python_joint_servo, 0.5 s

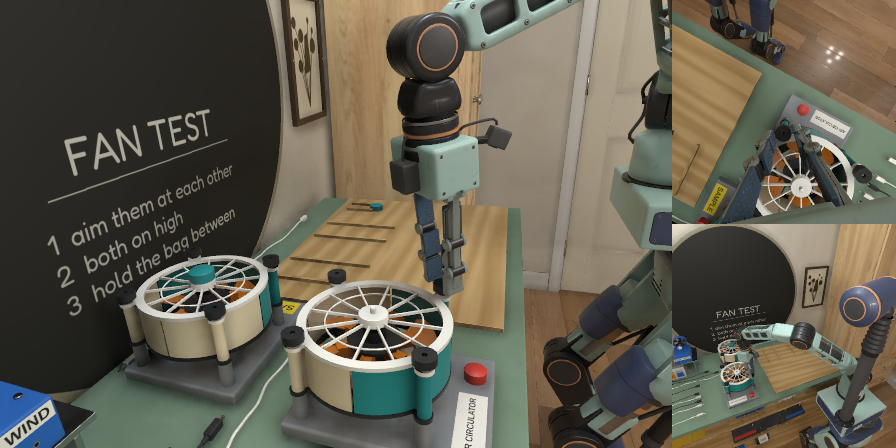R joints -72 49 -38 72 28 75 170, 390 440 166, -8 -9 -99, -69 72 -1, 31. Torso joints 355. Base. Camera 324 972 442, 35 -87 -36, -94 -35 -6
arm.servo_j([-1.258, 0.856, -0.667, 1.264, 0.493, 1.311, 2.964])
arm.gripper.move(0.031)
torso.move(0.355)
base.move(0.000, 0.000, 0.000)

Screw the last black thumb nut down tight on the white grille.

arm.servo_j([-1.244, 0.848, -0.635, 1.266, 0.466, 1.300, 2.837])
arm.gripper.move(0.039)
